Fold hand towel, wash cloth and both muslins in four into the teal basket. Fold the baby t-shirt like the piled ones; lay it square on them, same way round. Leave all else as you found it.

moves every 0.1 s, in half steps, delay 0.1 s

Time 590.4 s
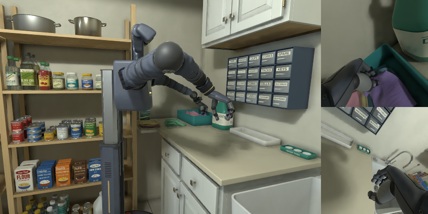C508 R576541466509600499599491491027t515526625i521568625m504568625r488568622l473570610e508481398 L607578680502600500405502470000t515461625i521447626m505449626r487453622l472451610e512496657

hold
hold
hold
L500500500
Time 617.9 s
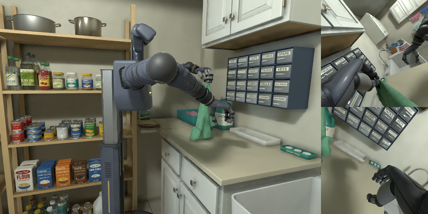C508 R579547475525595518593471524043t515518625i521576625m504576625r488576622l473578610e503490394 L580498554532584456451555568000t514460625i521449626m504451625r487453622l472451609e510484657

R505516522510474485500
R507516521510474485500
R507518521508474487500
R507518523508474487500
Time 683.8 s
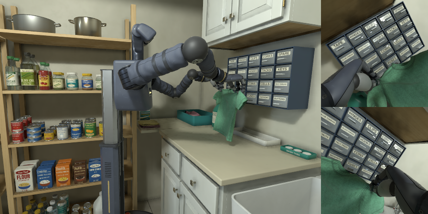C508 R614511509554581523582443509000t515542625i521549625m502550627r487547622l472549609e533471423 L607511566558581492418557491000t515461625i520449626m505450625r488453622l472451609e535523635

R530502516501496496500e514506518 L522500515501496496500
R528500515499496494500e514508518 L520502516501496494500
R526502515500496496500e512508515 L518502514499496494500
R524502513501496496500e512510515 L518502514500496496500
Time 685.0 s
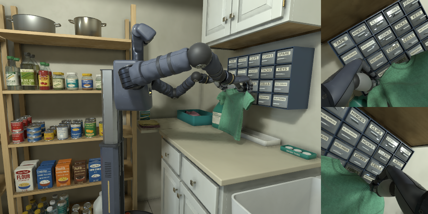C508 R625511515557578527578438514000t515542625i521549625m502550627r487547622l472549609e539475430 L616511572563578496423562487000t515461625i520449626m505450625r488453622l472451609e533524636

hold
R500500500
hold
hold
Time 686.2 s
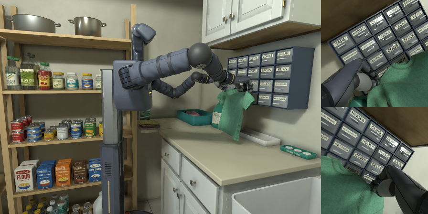C508 R625511515557578527578438514000t515542625i521549625m502550627r487547622l472549609e539475430 L616511572563578496423562487000t515461625i520449626m505450625r488453622l472451609e533524636

hold
hold
hold
hold
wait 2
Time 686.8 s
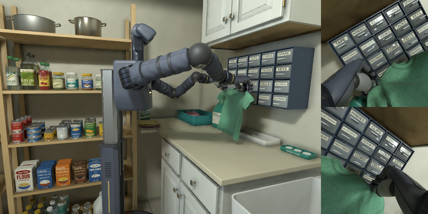C508 R625511515557578527578438514000t515542625i521549625m502550627r487547622l472549609e539475430 L616511572563578496423562487000t515461625i520449626m505450625r488453622l472451609e533524636

hold
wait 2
R494512499502500498500 L494512499502498500500
R490524497501500496500 L490526497504496498500
R485528496501500494500 L485530496504496498500
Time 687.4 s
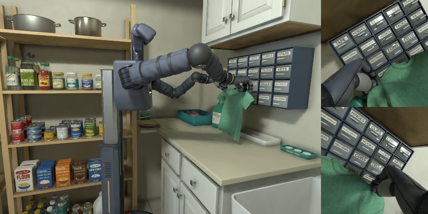C508 R625512515557577527577438513000t515542625i521549625m502550627r487547622l472549609e539476430 L615512572563577497423562487000t515461625i520449626m505450625r488453622l472451609e533524636

R483526494 L481526496503498496500
R477524495501500496500 L475524495503498496500
R473520493501500494500e494520485 L471522496501498496500
R469520492501498494500e492518483 L467518492501498496500
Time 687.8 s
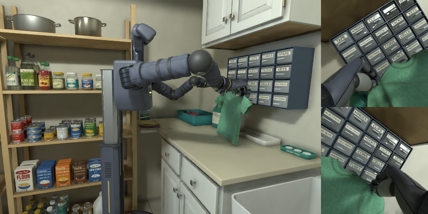C508 R622518514560575528575435513000t515542625i521549625m502550627r487547622l472549609e538482427 L612518571565576500425565487000t515461625i520449626m505450625r488453622l472451609e530528637

R467518492501498496500 L463518491501498496500
R465520490501498496500 L460518489501498496500
R463520491501498494500 L460522489501498496500
R463522493 L460522489501500494500
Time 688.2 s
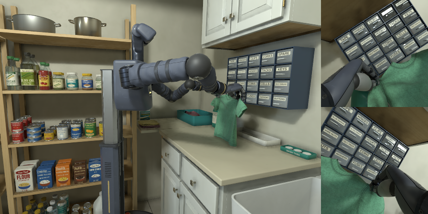C508 R615522513563572529572432513000t515542625i521549625m502550627r487547622l472549609e536486422 L604522569568573502427567486000t515461625i520449626m505450625r488453622l472451609e528531637

R465526492500500496500e490518485 L463526491e485512506
R467530492 L465530492500498498500e486512504
R467532494502498498500 L467532492500498498500
R469534492502498498500 L467534490
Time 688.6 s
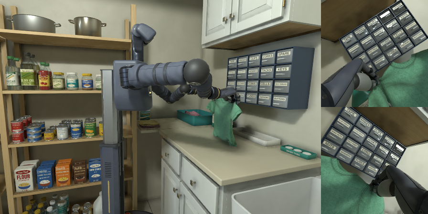C508 R607528511565570530570430513000t515542625i521549625m502550627r487547622l472549609e534491419 L596528567570571503430570486000t515461625i520449626m505450625r488453622l472451609e524534638

R468536490 L467536492502500498500
R467536492500498498500 L465536492
R467538492e489528489 L465536492502498498500
R467538494500500496500e491528491 L465538490
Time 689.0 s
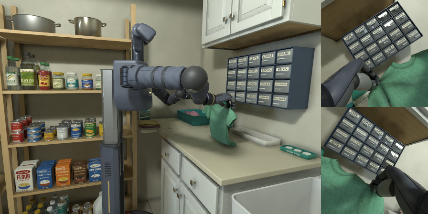C508 R600535509566569531569429513000t515542625i521549625m502550627r487547622l472549609e531498416 L589535566571570503431571486000t515461625i520449626m505450625r488453622l472451609e520539638

R469538492501500496500e491526493 L467538490500498498500
R469540492e489528491 L467538492
R467538492500498500500 L465538492
R465538492498498502500 L465538490
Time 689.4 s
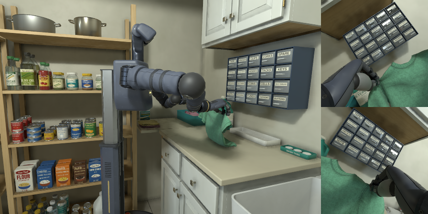C508 R593543508567567532567427513000t515542625i521549625m502550627r487547622l472549609e529504414 L581543564572569504432572486000t515461625i520449626m505450625r488453622l472451609e516544637

R467536492499500504500 L465538490500500502500
R467538492499500504500 L465536492499498504500
R467538492499498504500e489516493 L467538492499498506500e485516496
R469538492499498504500e489514491 L467538492
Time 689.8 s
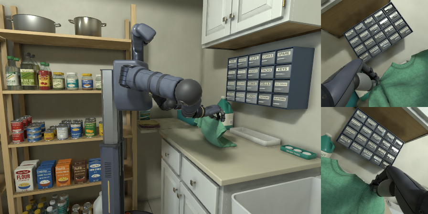C508 R586552506565569531569429514000t515542625i521550625m502550627r487547622l472549609e526509412 L573551562571570504431571485000t515461625i520449626m505450625r488453622l472451609e510548635

R469536492500500504500e489518495 L467536492499500504500
R467536492501500506500 L465536490499500504500
R467534494 L465536492500500504500
R467536492499498504500 L467534492500498504500
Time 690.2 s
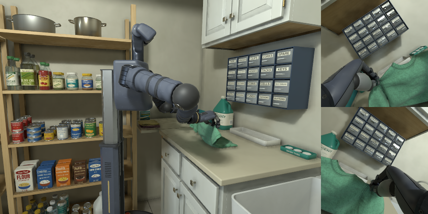C508 R579560504563571532571431515000t515542625i521550625m502550627r487547622l472549609e524513410 L566560560569572504429569484000t515461625i520449626m505450625r488453622l472451609e507551634

R469534492499498504500 L467534492499498504500
R471532492499500506500e492512497 L467534492499500506500
R471532494499500506500e494510497 L469530492499500508500
R481518496499498504500 L481518494
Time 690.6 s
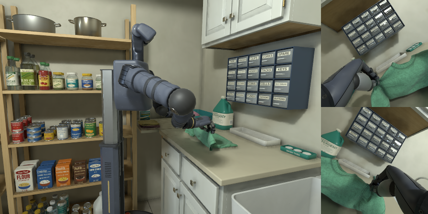C508 R572567502560574531573434516000t515542625i521550625m502550627r487547622l472549609e521517409 L558567558567575504427566483000t515461625i520449626m505450625r488453622l472451609e502555633

hold
hold
hold
R488512498499500504500 L488512498499500504500
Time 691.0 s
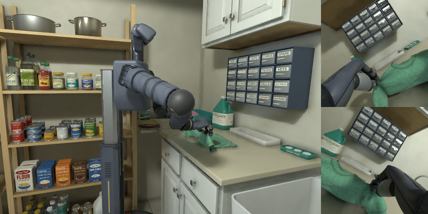C508 R569570502558575531574435517000t515542625i521550625m502550627r487547622l472549609e520517408 L556570557565576504425565483000t515461625i520449626m505450625r488453622l472451609e500556632

R473526495499500506500 L473524495497498506500
R469530494499500508500 L467530492499498508500e487510494
R471528492499500508500 L467528492499500508500
R471528492497500508500 L471528492499500508500
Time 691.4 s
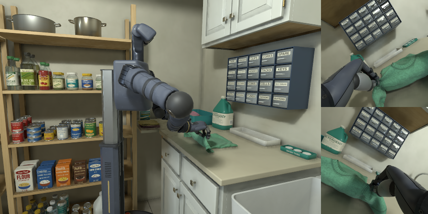C508 R565574501555577531577438517000t515542625i521550625m502550627r487547622l472549609e518519408 L551574556562579504423561482000t515461625i520449626m505450625r488453622l472451609e498558631

R473528493497498508500 L471528494499500508500
R473524495499498506500 L471524494497500506500
R473524493499500506500 L473524493497498506500e473512493
R475522493499500506500e479518493 L473522493499498506500e463514491
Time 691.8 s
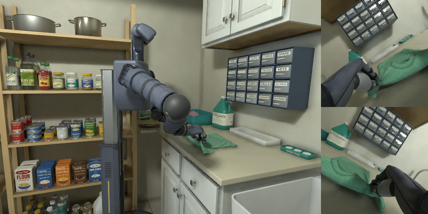C508 R559580499551581530580443519000t515542625i521550625m502550627r487547622l472549609e516522407 L545580555557582502420557481000t515461625i520449626m505450625r488453622l472451609e494559630

R475522495499500506500e479518493 L475522493499500506500e467510494
R477520495499500506500 L475520493499500506500
R481518494499500506500 L479518495499500506500
R488512498 L488512498
